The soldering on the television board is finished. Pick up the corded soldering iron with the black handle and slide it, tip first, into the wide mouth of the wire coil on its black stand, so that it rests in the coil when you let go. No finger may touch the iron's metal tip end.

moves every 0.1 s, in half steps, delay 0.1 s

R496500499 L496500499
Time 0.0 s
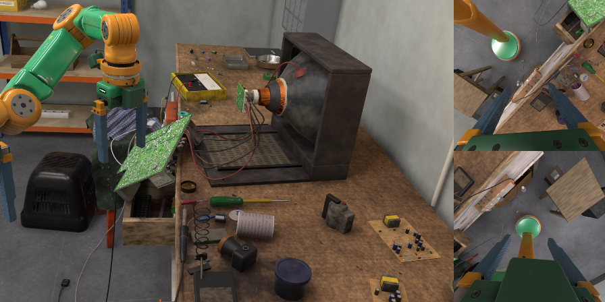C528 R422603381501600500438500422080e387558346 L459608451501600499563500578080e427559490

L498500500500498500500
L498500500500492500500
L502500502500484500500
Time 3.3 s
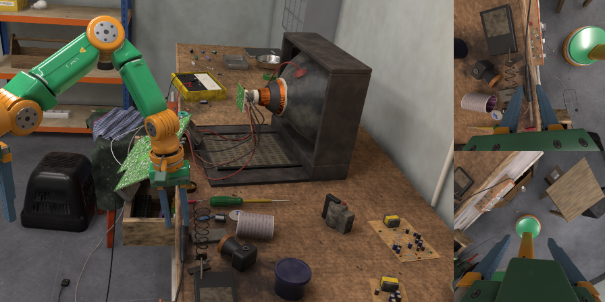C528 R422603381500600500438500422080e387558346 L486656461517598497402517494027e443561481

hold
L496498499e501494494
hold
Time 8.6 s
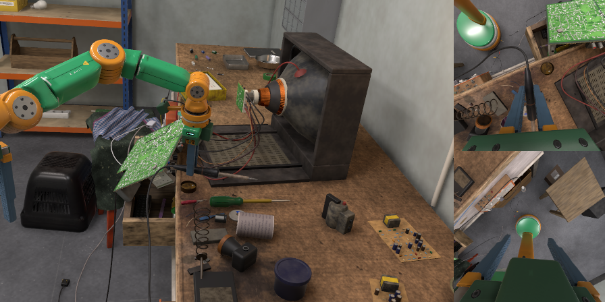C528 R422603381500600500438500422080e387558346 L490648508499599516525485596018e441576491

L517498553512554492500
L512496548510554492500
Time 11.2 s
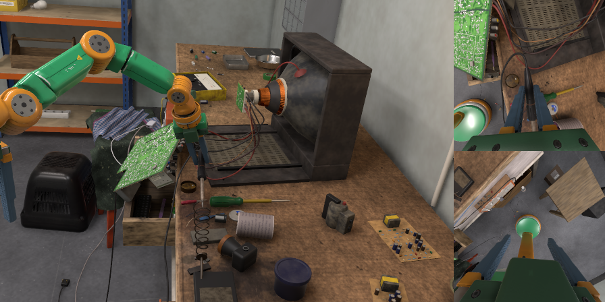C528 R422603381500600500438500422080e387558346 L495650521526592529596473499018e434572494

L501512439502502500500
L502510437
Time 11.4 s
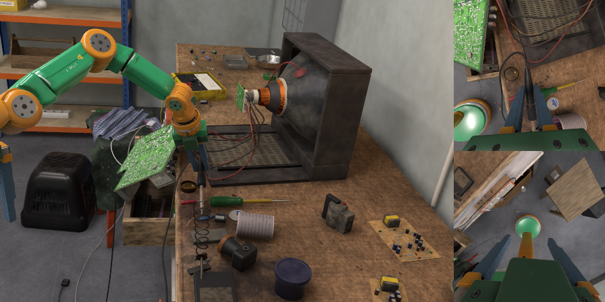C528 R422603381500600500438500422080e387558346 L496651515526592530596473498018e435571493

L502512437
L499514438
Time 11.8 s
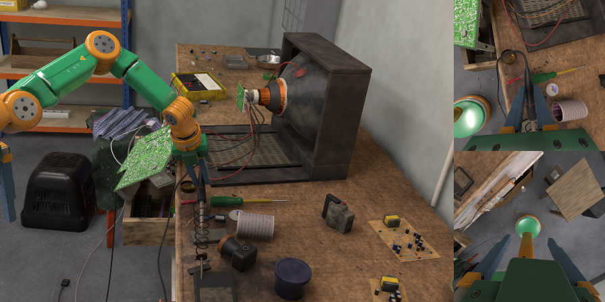C528 R422603381500600500438500422080e387558346 L497654501526592530596473498018e438571491

L498508461
L499508469
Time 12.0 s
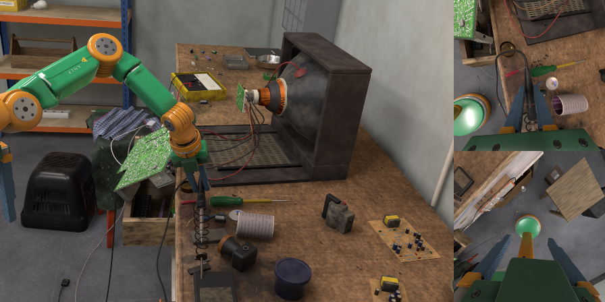C528 R422603381500600500438500422080e387558346 L497655496526592530596473498018e439572491

L499506475
L498504479
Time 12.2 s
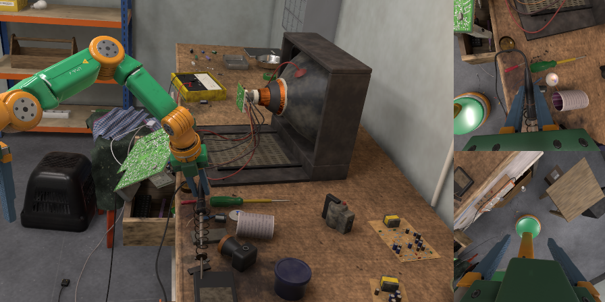C528 R422603381500600500438500422080e387558346 L497656493526592530596473498018e440574490

L498502483
hold
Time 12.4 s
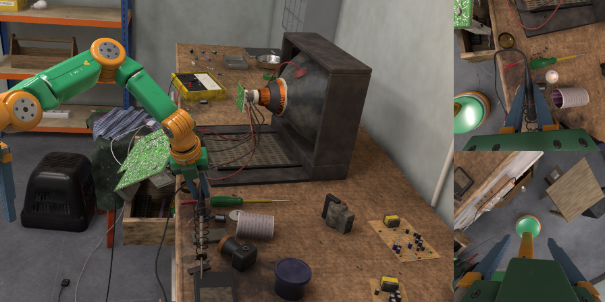C528 R422603381500600500438500422080e387558346 L497657491526592530596473498018e441575490

hold
L496500499
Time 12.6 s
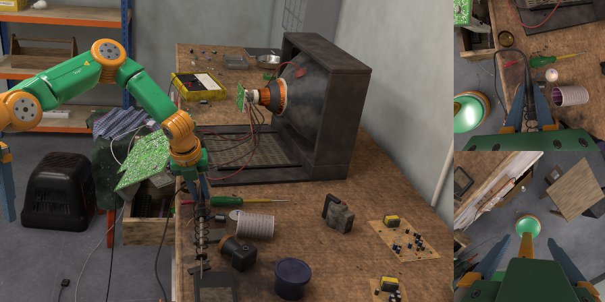C528 R422603381500600500438500422080e387558346 L497657491526592529596473498018e441575490

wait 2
L497498497
L497500495
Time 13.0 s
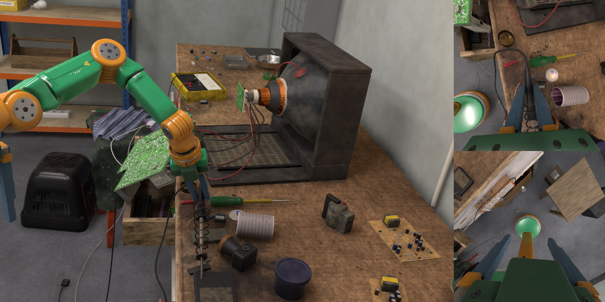C528 R422603381500600500438500422080e387558346 L497657490526592529596473498018e441575490

L497500495
L497500497500500500522
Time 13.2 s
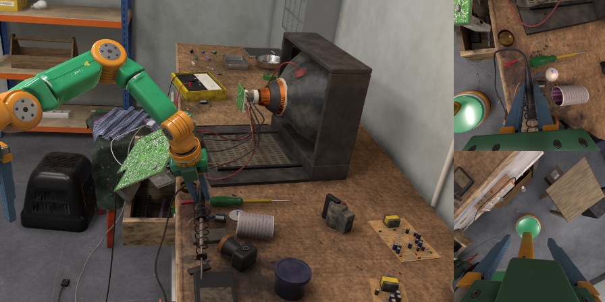C528 R422603381500600500438500422080e387558346 L497657490526592529596473498018e441575490

hold
hold
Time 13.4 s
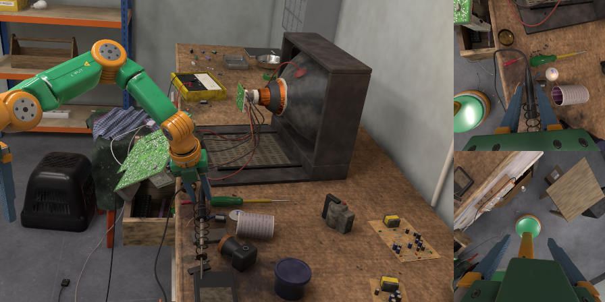C528 R422603381500600500438500422080e387558346 L497657490526592529596474498037e441575490

hold
L496496499
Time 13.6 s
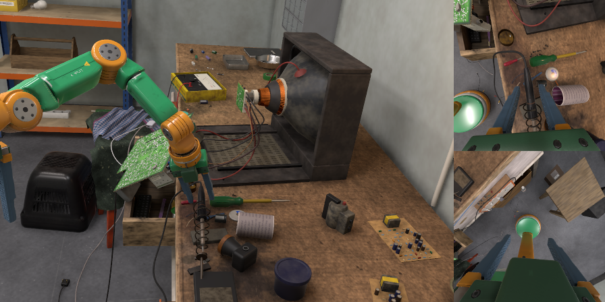C528 R422603381500600500438500422080e387558346 L497657490526592529596474498040e442575490

L495488497
L492476492
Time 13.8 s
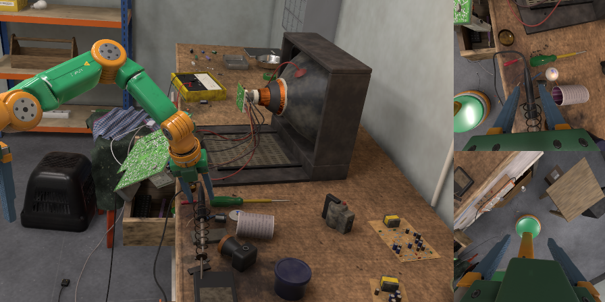C528 R422603381500600500438500422080e387558346 L497657490526592529596474498040e441575490

L485456484
L478438479
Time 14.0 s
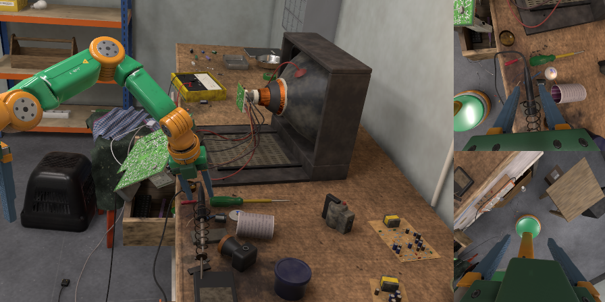C528 R422603381500600500438500422080e387558346 L497654489526592529596473498040e441574490

L476428478500502498500
L476430478
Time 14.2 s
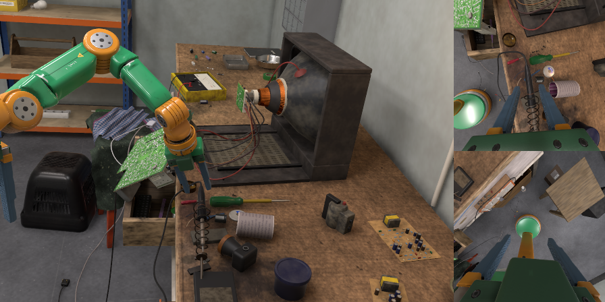C528 R422603381500600500438500422080e387558346 L494646486526592529596473498040e438570491

L481448484
L488468491
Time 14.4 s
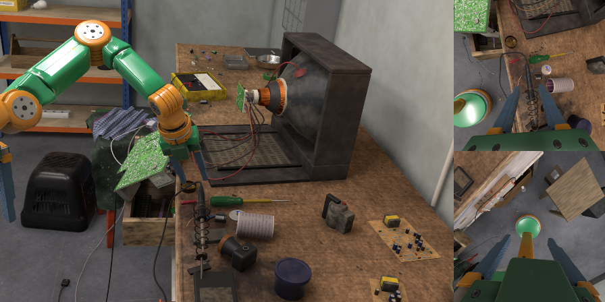C528 R422603381500600500438500422080e387558346 L492639484528592529596472497040e435566491

L495486497
hold
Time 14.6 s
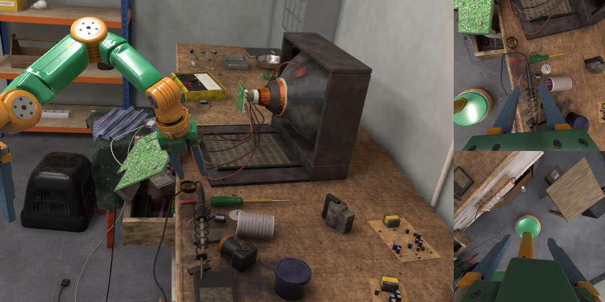C528 R422603381500600500438500422080e387558346 L492637483527592529596472497040e434565491

hold
L496498499
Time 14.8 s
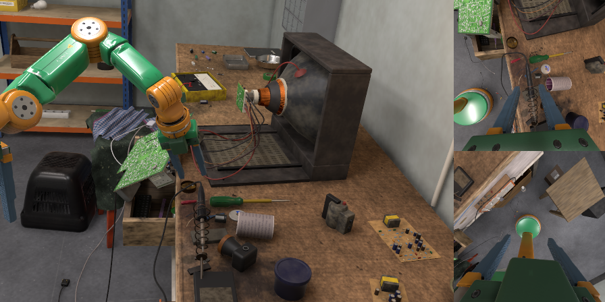C528 R422603381500600500438500422080e387558346 L492637483527592529596473498040e434565491

hold
hold
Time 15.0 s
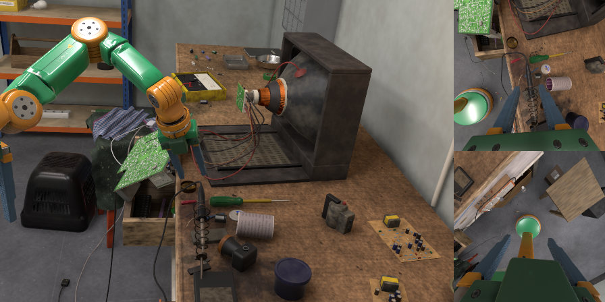C528 R422603381500600500438500422080e387558346 L492637483527592529596473498040e434565491

hold
hold
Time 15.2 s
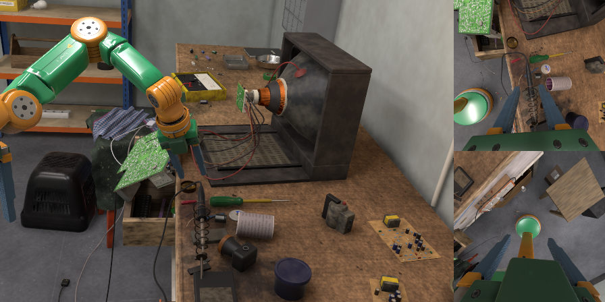C528 R422603381500600500438500422080e387558346 L492636483527592529596473498040e434565491

hold
hold
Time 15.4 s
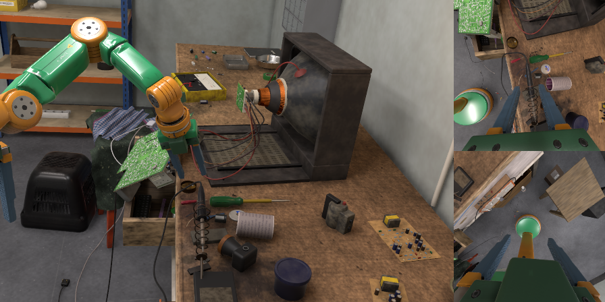C528 R422603381500600500438500422080e387558346 L492637483527592529596473498040e434565491

hold
hold
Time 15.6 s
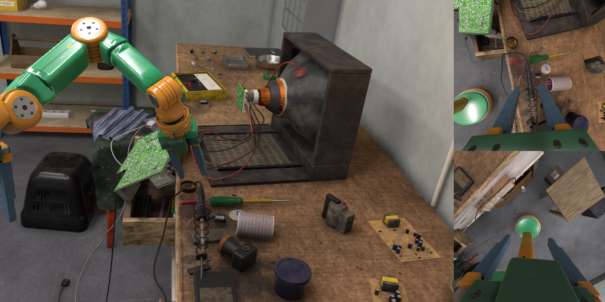C528 R422603381500600500438500422080e387558346 L492637483527592529596473498040e434565491

hold
hold
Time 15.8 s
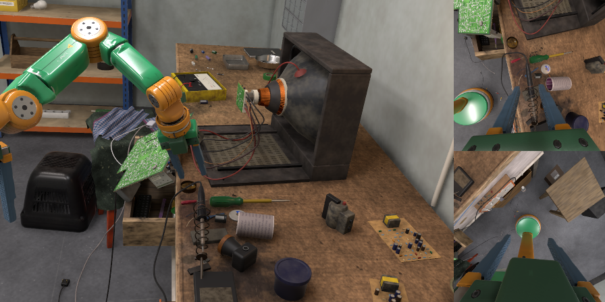C528 R422603381500600500438500422080e387558346 L492637483527592529596473498040e434565491

done
